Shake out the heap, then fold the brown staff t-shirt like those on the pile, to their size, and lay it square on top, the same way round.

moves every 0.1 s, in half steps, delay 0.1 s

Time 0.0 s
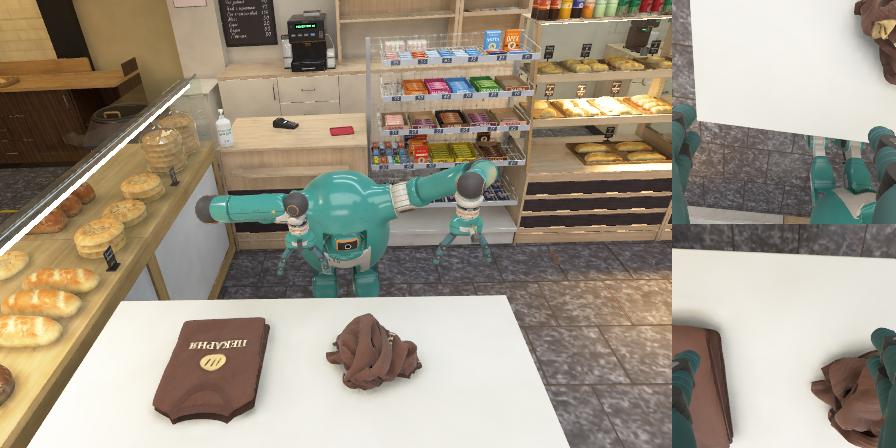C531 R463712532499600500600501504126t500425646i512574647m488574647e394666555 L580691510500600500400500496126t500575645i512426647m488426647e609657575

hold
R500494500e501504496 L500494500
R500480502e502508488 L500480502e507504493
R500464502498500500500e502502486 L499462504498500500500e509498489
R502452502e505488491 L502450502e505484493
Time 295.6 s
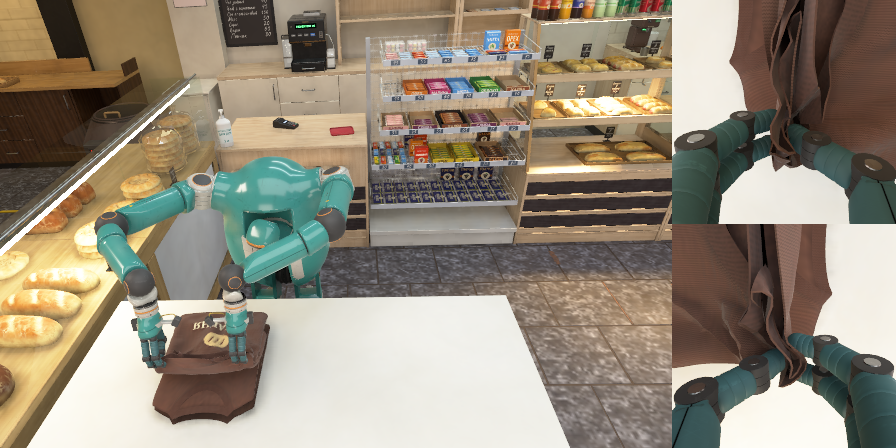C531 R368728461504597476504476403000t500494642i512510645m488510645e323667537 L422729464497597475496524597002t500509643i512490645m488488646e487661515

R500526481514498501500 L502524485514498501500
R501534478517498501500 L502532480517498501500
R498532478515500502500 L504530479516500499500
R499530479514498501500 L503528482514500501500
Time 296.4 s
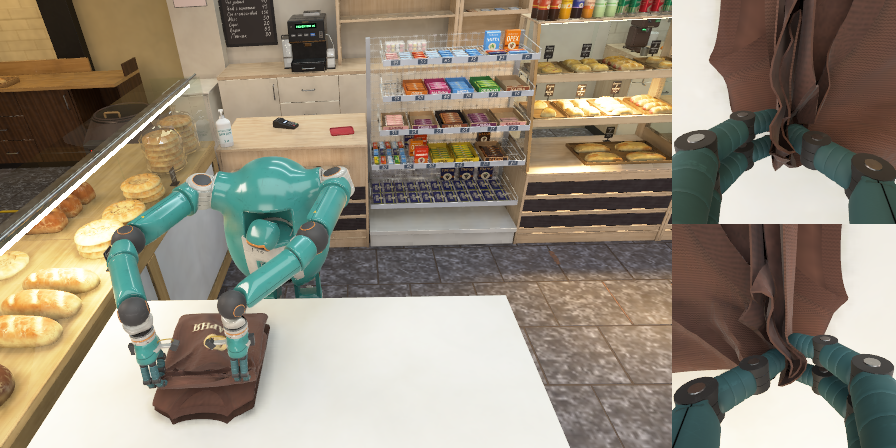C531 R368740454504600496505496400000t500494642i512510645m488509645e341675526 L422740457497600495495504600003t500509643i512490645m488488645e470674518

R499514491506498501500 L503514493507500500500e414528536
R499508494503500501500 L503508501e447516525
Le484504508
hold
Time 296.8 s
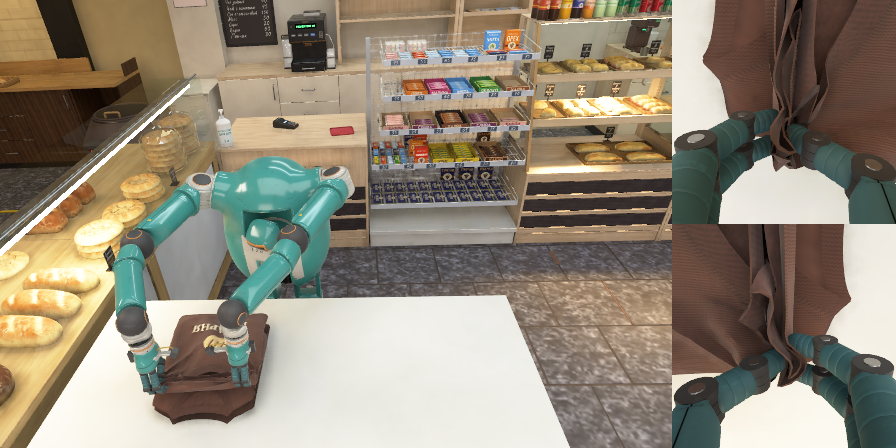C531 R367742453504600500506500400000t500494642i512510645m488509645e346676524 L422742456496600500495500600003t500509643i512490645m488488645e459678523

hold
hold
hold
R500500500 L502500499
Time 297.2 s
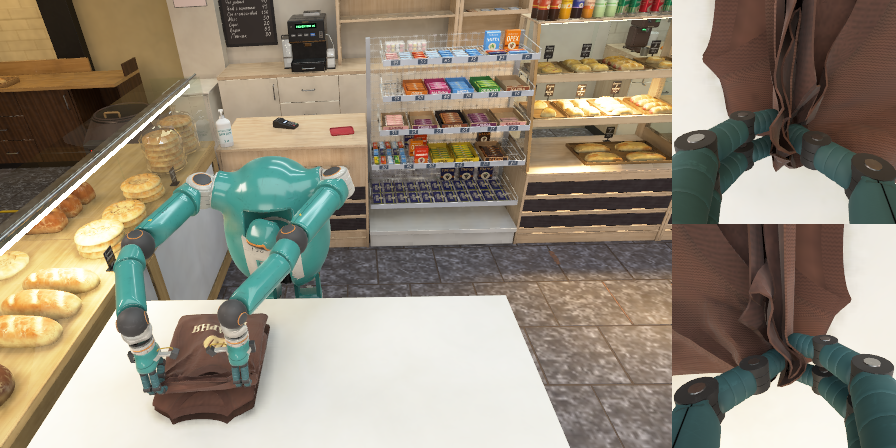C531 R367742453503600500506500400000t500494642i512510645m488509645e345676524 L422742456496600499495500600003t500509643i512490645m488488645e459678523

hold
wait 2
R499500498t500515492i500486494m500486494 L501500494t500483490i500515493m500516493e510498494
R500498496497500499500t500501499i500498498m500499499 L500500493496500500500t500497498i500502498m500504498e520496487
R500498493494500499500t500485503i500511501m500512501 L499500491494500499500t500512502i500489501m500491501e528494488
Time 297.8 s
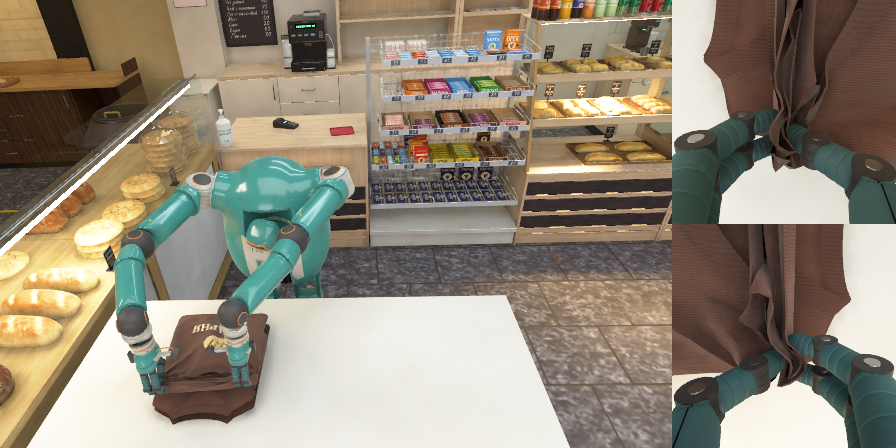C531 R367742453503600500506499400000t500493642i512510645m488510645e345676524 L423742456497600499494501600003t500509643i512490645m488488646e461678522

R500494493493500500500t500481504i500515502m500515502 L499494491493500500500t500516502i500486501m500487501e526490489
R501504497496500500500t500480503i500516502m500516502 L500504496496500500500t500517502i500485501m500486501
R500498493493500500500t500490501i500508501m500508501 L499498494494500501500i500492500m500492500
R500500493493500500500t500497500m500503500 L500498496493500500500t500503501i500497500m500497500
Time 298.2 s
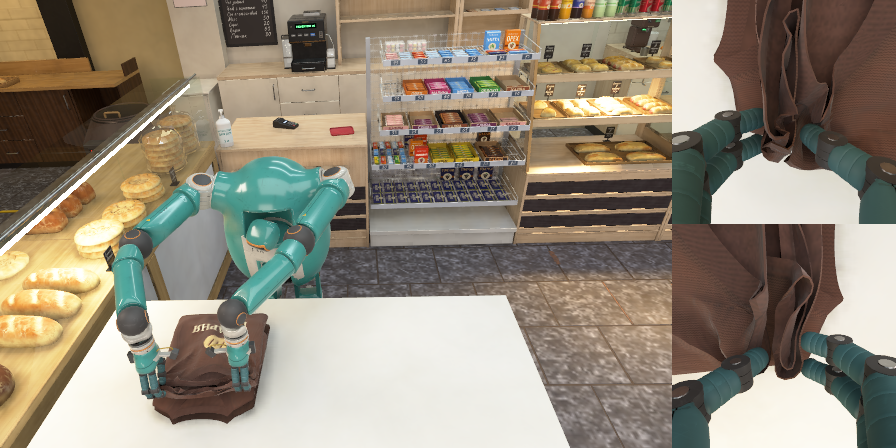C531 R367741451504600495506495400033t500474645i512524647m488524647e343676525 L422742454497600495494505600033t500526645i512475646m488475647e466676520

R499502494494500499500 L500500496494500499500m500501500
R500498488492500498500i500499500 L497498488491500501500t500496499i500503499m500503499
R501496483487500498500 L497496480488500500500t500491497i500507498m500508498
R504496479486500499500 L500496477486500499500t500488496i500509498m500510497
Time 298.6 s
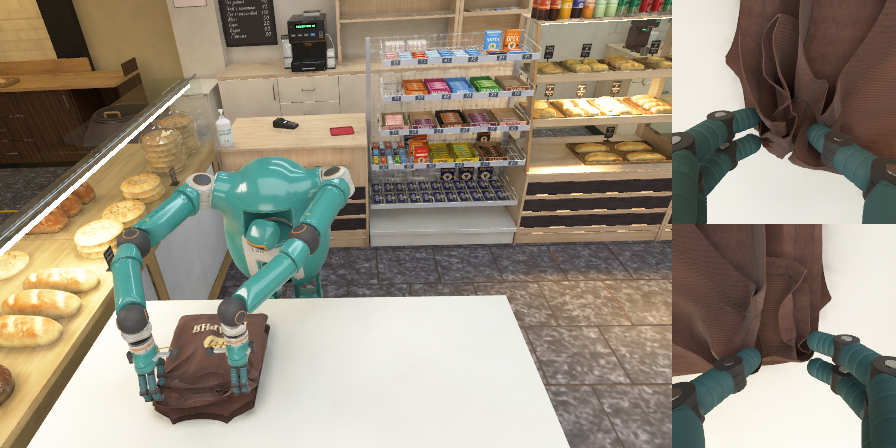C531 R367741449504599489506489401035t500473645i512525647m488525646e341676526 L422742452497599488494511599032t500525645i512475646m488476646e468675519

R501496478486500499500 L498496478486500499500t500493498i500506499m500506499
R500496477486500499500 L498496478486500499500t500499500i500502500
R500496477486500499500 L498496478486500499500t500509503i500493502m500492502
R501496478486500499500 L498496478487500498500t500509503m500492502
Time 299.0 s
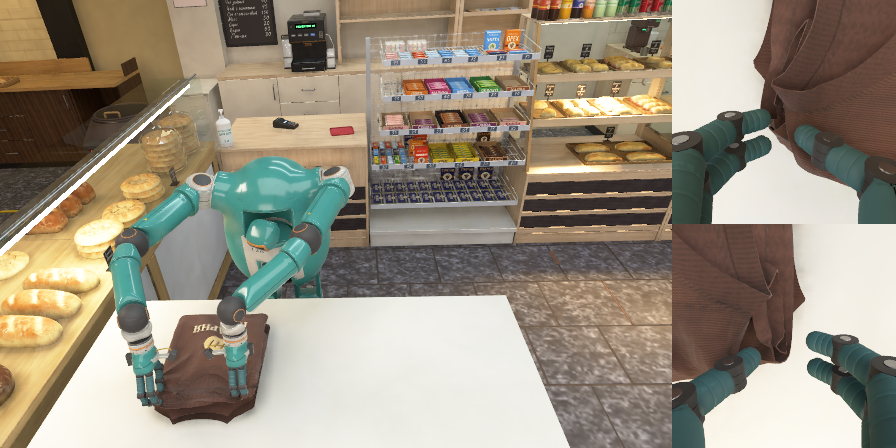C531 R368741443505597478506478403035t500473645i512525647m488525646e340676526 L422741447497597478494522597018t500518643i512482645m488483645e469674518

R502496480487500498500e497494502 L500496477487500498500t500508503
R501496478487500498500 L498498478486500499500t500505501
R501496478487500498500 L499498479486500499500
R502500487491500501500 L502500487
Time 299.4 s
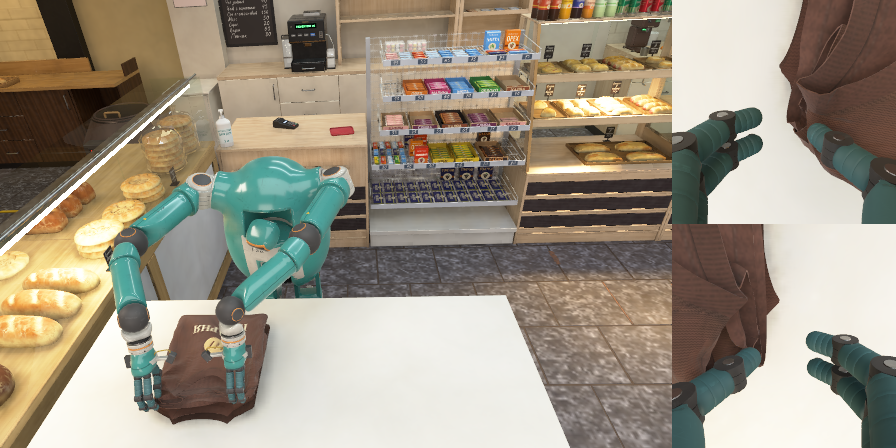C531 R368740439506595469505468405035t500473645i512525647m488526646e339676527 L422740442498595468494532595036t500528646i512475646m488476646e469674519

hold
Lt500498499
hold
Lt500497499
hold
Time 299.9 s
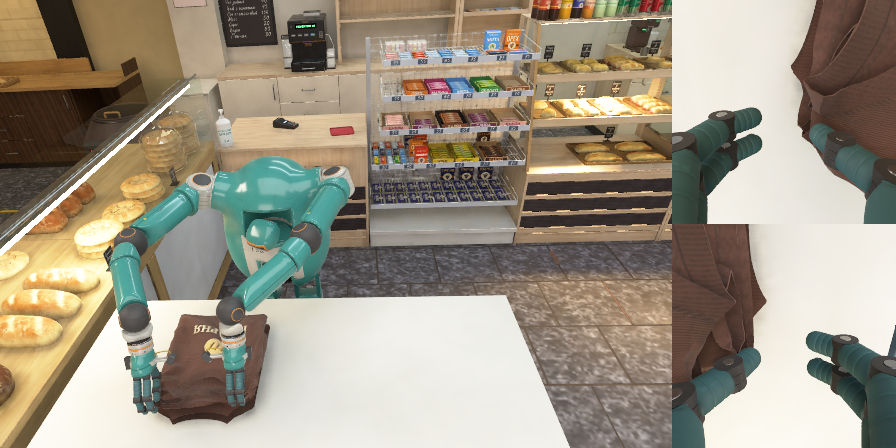C531 R368740438505594466505466406035t500473645i512525647m488525646e339676527 L422740441498594466494534594034t500527645i512475646m488475646e469674518

hold
Lt500498500
Lt500498500
Lt500498500
Lt500498500
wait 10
Lt500500501
hold
hold
hold
Lt500499499
hold
hold
hold
hold
hold
hold
hold
hold
hold
Lt500500499
hold
hold
hold
Lt500499500
hold
hold
hold
hold
Lt500499501
hold
hold
R500478500t500493500i500508500m500508500 L500476500t500508500i500492500m500492500
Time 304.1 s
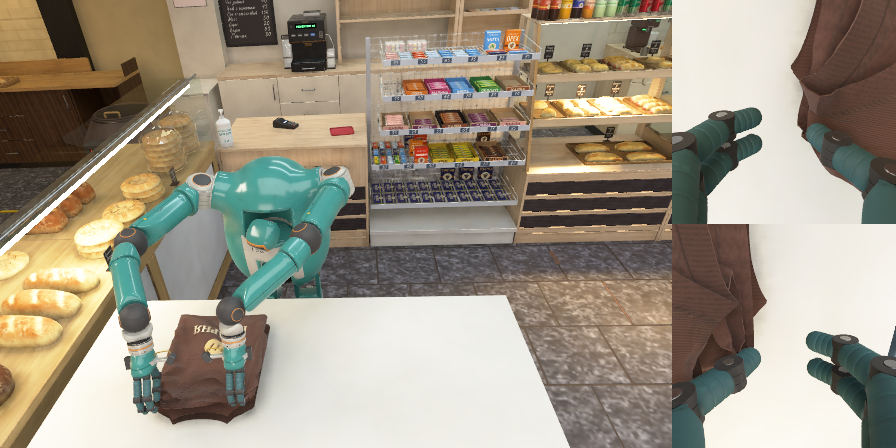C531 R368740438505594466505466406035t500473645i512525647m488526646e339676527 L422740441498594466494534594034t500526646i512475646m488475646e469674518

R500454500 L500454500t500510500
R500440500t500494500m500506500 L500442500t500510499m500493500
R498446504502500499500t500497500i500503500 L501446502t500503499
R498446515502500496500t500490500i500510500m500509500 L503446512502500503500t500507500i500491500m500490500
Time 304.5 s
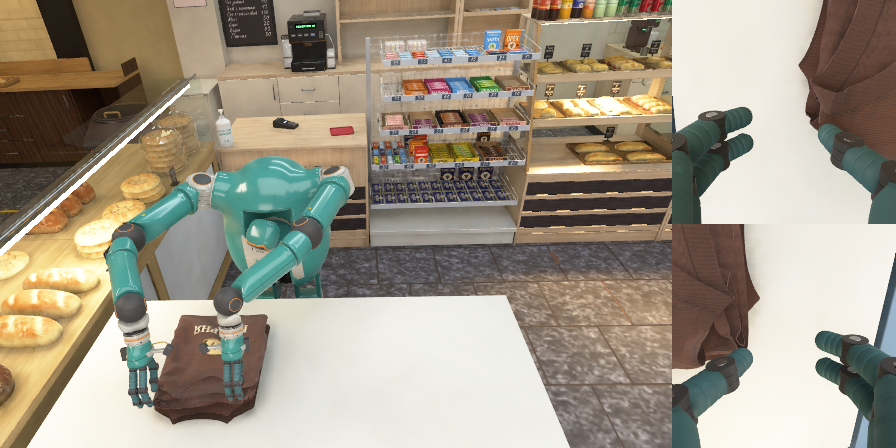C531 R368729438505594466505466406049t500466645i512532647m488533647e338670527 L422729441498594466494534594052t500536645i512468646m488468647e471668518

R496446528503500493500t500482500i500518500m500517500 L506446525504502507500t500514500i500483500m500483500
R494448536505500492500t500477500i500524500m500524500 L510446531505502509500t500522500i500476500m500476500
R495448538505500492500t500483500 L508446532505502509500
R494448536506500494500e473468521 L508446532506502510500
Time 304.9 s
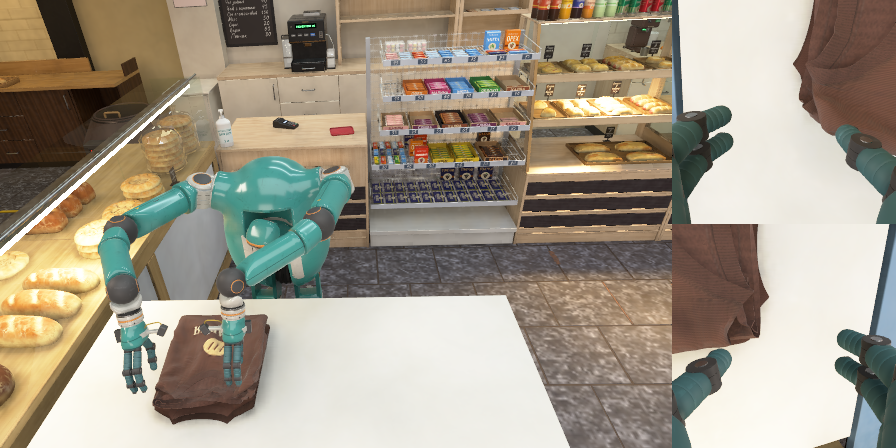C531 R367717445510594469504468405093t500444646i512555647m488555647e331665532 L424717447493595469494531595093t500556646i512446647m488445647e482659516

R494448536507500493500 L508448532506504510500
R494448536506500491500 L510448531507504507500
R494448536505500492500 L507448531507504507500
R494448536506500494500 L507448531506502510500
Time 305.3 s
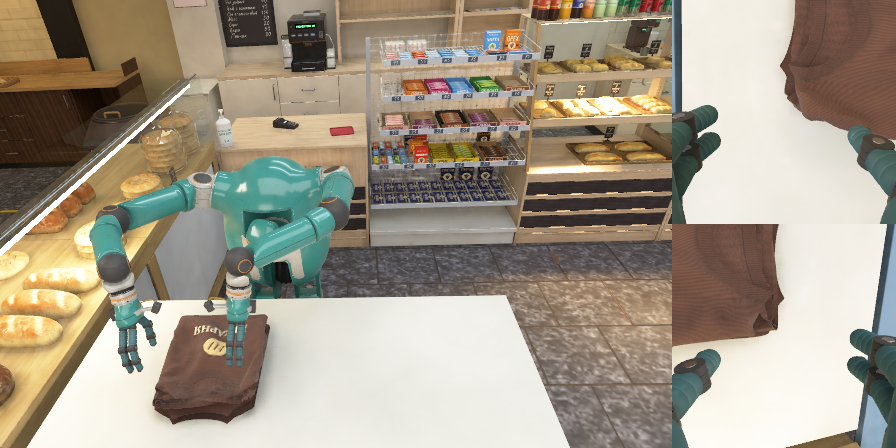C531 R366706453515595472502472404100t500441646i512558647m488558647e326659536 L425706454486595473495526596100t500559645i512442647m488442647e492652517

R496448535506500494500 L510448531506502510500
R496448535505500492500 L510448531505502509500
R494448536505500492500 L509446530507504507500
R494448536505500492500 L507448531507504507500
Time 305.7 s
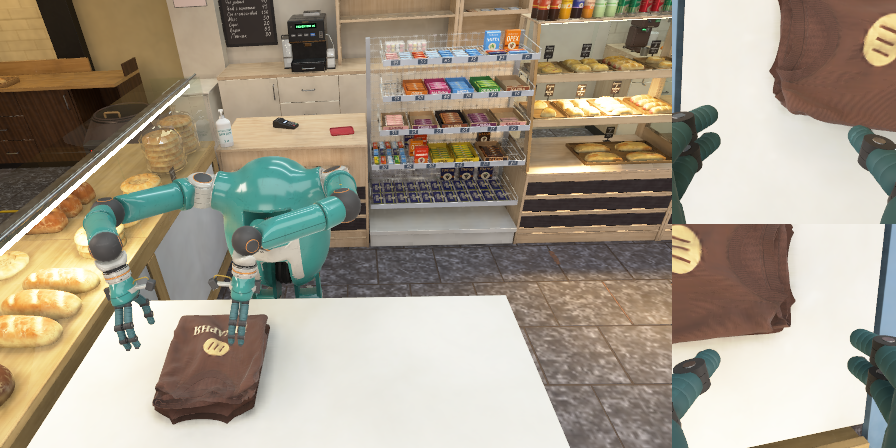C531 R365694461520595476501475403100t500441646i512558647m488558647e322655541 L427694461479595478495521598100t500559645i512442646m488442647e499647519

R495450534506500494500 L506452529505502509500e526474512
R498470520 L507470519
R500490507502500499500
L500504500503500501500
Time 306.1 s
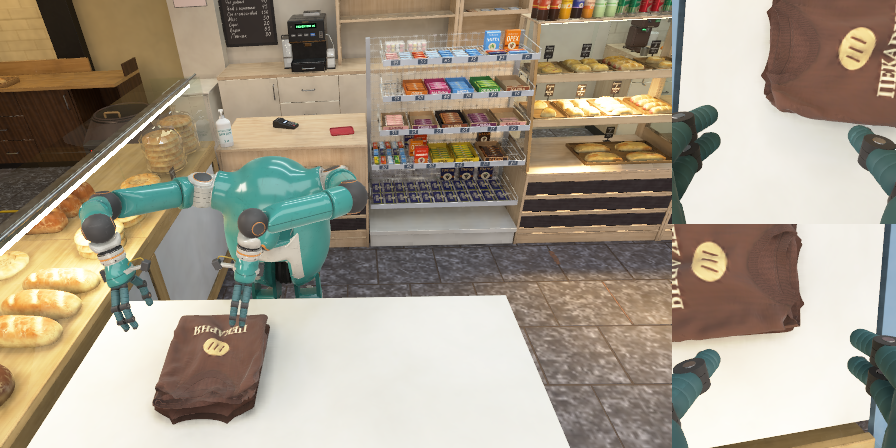C531 R364687466522595478500477403100t500441646i512558647m488558647e320652543 L428687466475595480495519598100t500559645i512442646m488442647e503643520

hold
hold
hold
hold
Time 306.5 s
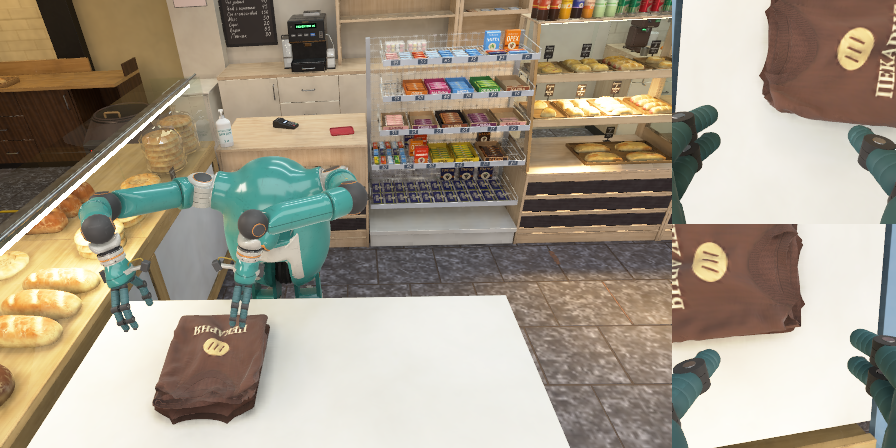C531 R364687466522595478500477403100t500441646i512558647m488558647e320652543 L428688466475595481495518598100t500559645i512442646m488442647e503643520

L499500498
hold
hold
hold
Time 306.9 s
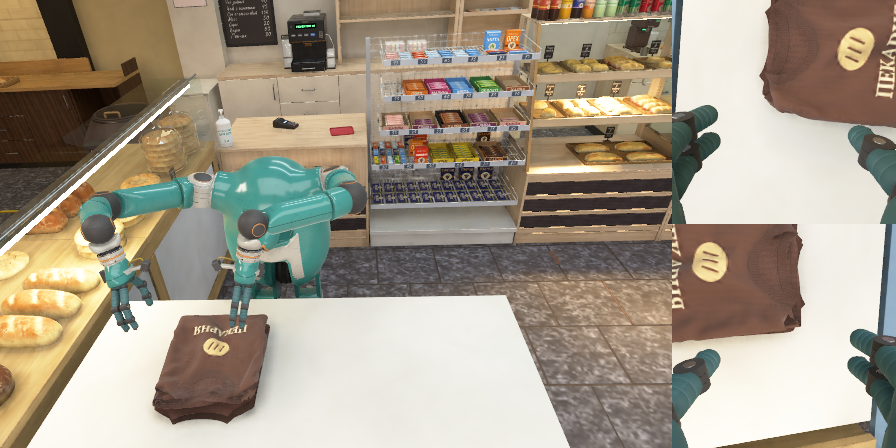C531 R364687466522595478500477403100t500441646i512558647m488558647e320652543 L428688465475595481495518598100t500559645i512442646m488442647e503643520

hold
hold
hold
hold
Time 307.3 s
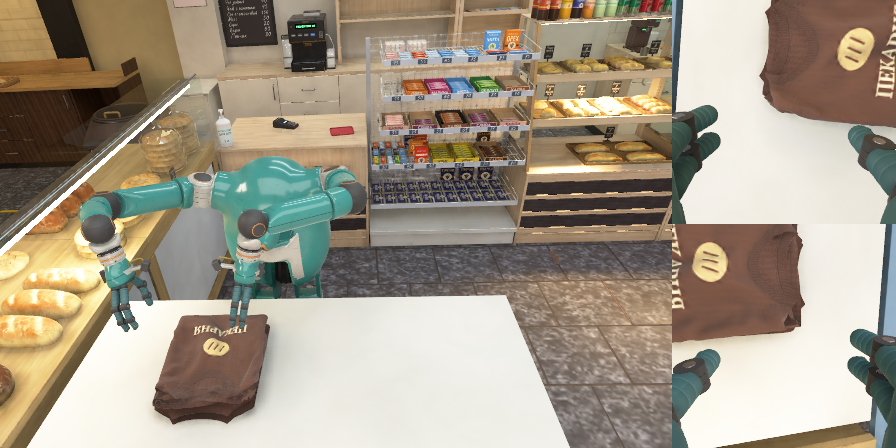C531 R364687466522595478500477403100t500441646i512558647m488558647e320652543 L428688465475595481495518598100t500559645i512442646m488442647e503643520

hold
hold
hold
hold
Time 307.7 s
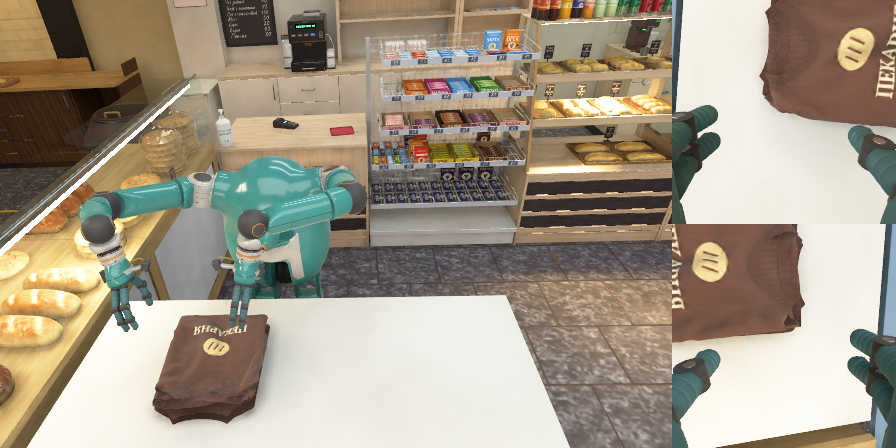C531 R364687466522595478500477403100t500441646i512558647m488558647e320652543 L428688465475595481495518598100t500559645i512442646m488442647e503643520

done
